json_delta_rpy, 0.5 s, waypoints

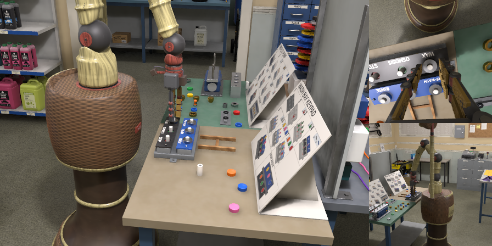R 367 -38 901, 0 1 -100, 3 100 1, 39. Base. Camera 736 -1305 1498, -22 87 -43, 97 26 2

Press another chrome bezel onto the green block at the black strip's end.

{"arm": {"position": {"x": 0.5, "y": 0.2, "z": -8.8}, "rotation": {"roll": 0.0, "pitch": 0.1, "yaw": 0.0}, "grip": 0.02}, "base": {"forward": -0.1, "left": 0.0, "turn_left": 0.0}}
